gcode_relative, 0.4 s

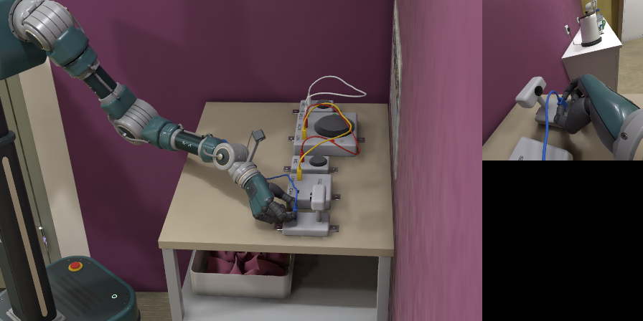R 253 -810 842, 47 -71 -52, -81 -58 7, 6, tips 19 32 106, 19 60 108, 6 45 62, -10 43 56, -22 42 51. Base. Camera -860 -1865 1981, 56 63 -54, 72 -70 -6

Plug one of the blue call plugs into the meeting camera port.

G91 G1 X-0.3 Y-0.7 Z4.5 A0.8 B-0.6 C0.1 S0.0
